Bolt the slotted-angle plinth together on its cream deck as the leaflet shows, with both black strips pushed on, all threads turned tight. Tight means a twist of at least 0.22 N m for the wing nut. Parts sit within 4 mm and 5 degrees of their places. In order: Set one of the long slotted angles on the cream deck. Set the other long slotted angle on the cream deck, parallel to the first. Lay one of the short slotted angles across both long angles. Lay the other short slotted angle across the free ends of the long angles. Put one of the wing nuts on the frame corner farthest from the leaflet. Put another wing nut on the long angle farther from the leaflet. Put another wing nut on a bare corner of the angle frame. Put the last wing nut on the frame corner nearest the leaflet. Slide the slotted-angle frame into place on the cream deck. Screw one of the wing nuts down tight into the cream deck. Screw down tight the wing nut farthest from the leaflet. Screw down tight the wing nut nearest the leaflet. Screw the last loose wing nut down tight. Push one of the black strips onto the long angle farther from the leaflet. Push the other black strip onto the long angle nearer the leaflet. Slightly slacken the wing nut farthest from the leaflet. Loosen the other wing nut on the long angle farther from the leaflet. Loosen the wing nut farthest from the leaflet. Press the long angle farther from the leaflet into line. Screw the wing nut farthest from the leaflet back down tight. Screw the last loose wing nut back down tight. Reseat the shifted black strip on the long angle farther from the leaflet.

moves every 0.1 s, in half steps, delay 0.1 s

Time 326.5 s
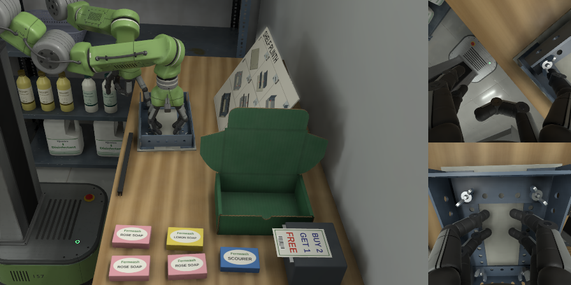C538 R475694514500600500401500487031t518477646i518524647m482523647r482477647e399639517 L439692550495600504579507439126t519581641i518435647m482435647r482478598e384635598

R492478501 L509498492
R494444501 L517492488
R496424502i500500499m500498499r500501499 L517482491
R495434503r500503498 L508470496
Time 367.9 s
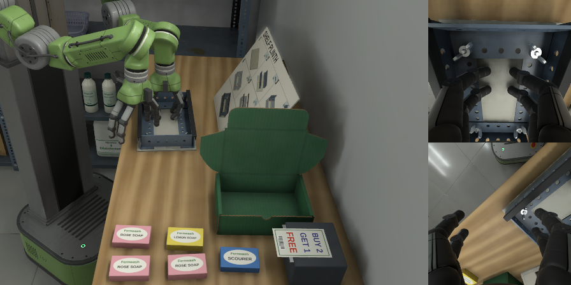C538 R455679490495600492560509579115t518435647i518566646m482566647r482435647e389637518 L472694534501600500599499513029t518523646i518478646m482478646r482522646e428643596

R507502495 Lm500496502
hold
hold
Li500496503m500495502
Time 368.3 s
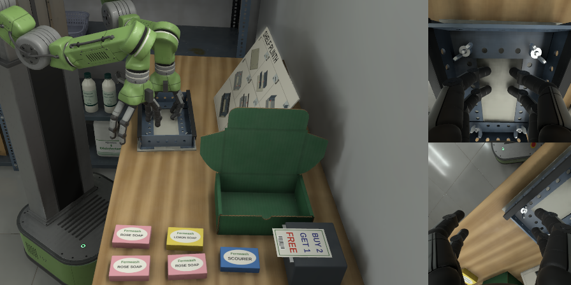C538 R456679490495600492560509579115t518435647i518566646m482566647r482435647e390637518 L472694534500600499599500513029t518523647i518478646m482478647r482522647e428642596

Rm500492501
Rm500483503 Lt500501501
Rm500483503 Li500495502r500504501
Rm500483502
Rm500483500 Lm500494501
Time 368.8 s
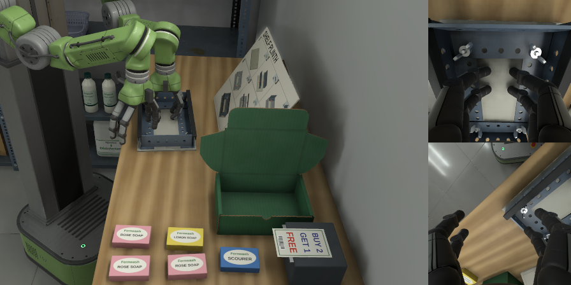C538 R456679490495600492560509579114t518435647i518566646m482550650r482435647e390637518 L472694534500600500599500512029t518523647i518478647m482478647r482522647e428642596

Rm500483500 Lt500501500i500495502
Rm500483499 Li500495502m500494502
Rm500483498 Lr500505501
Rm500484497
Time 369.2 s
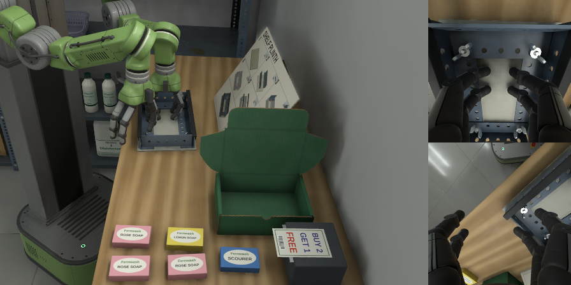C538 R456679490495600492560509579114t518435647i518566646m482530649r482435647e390637518 L472694534500600500599500512029t518522646i518477646m482478646r482522646e428642596

Rm500484496 Li500494503m500494502
Rm500484495 Lr500505502
Rm500485494 Lm500493502
Rm500485493 Lt501502501
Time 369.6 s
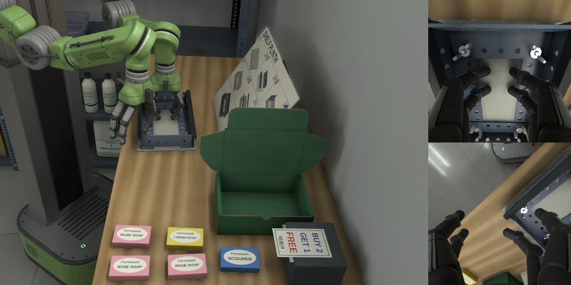C538 R456679490495600492560509579114t518435647i518566646m482511645r482435647e390637518 L472694534500600500599500512029t518523646i518478646m482478646r482523646e428642596

R503506487m500486493
R505514465503502500500m500486492
R507522452m500487491 Lt500502501
R505528458m500488491 Li500493503
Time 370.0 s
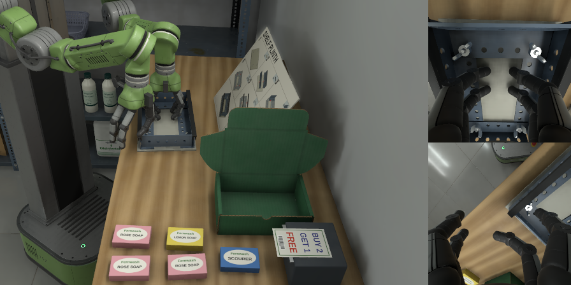C538 R456681485495600494561508579115t518435647i518566646m482494636r482435647e390637517 L472694534500600499599500512029t519522646i518478646m482477646r482523646e428642596

R504530473m500489490
R503532490m500492491
R502532497m500494493
R501530498m500497494 Lt499503501m500494502
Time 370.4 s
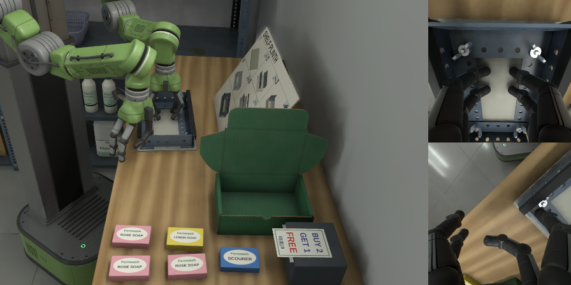C538 R457687481494600494561508579115t518435647i518566646m482481624r482435647e392639514 L472694534500600499599500512029t519522647i518477646m482477646r482523647e428642596

R503526500m500498494
R509516502m500499495 Lm500494503
R513506503m500499495
R515504507m500499495
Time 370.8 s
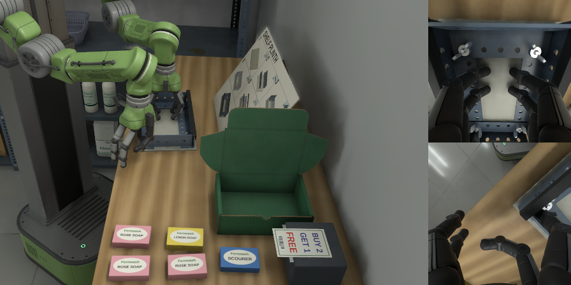C538 R458691481495600494561508579112t518435647i518563647m482478617r482435647e392641515 L472694534500600499599500512029t518523647i518478646m482477647r482523647e428642596

R516504512m500499495 Li500492504
R516504515m500499495
R516506515m500499495 Li500491503
R516506515m500500495 Li500490503m500493502r500503501
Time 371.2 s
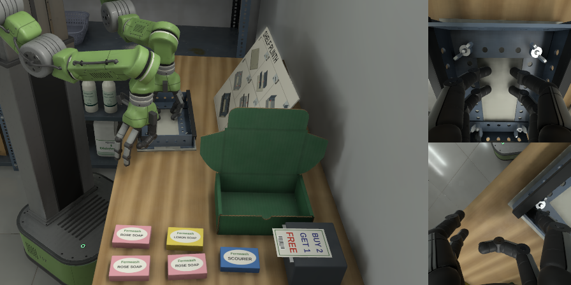C538 R459691483495600494561508579102t518435647i518554649m482477612r482435647e393641515 L472694534501600499599500512029t518524647i518479647m482478647r482524647e428642596

R516508515m500500495 Lr500502501
R516508515m500500495 Li500489503m500492502
R513508513m500500495 Lt500501500
R508506509m500501495 Li500489503r500502501
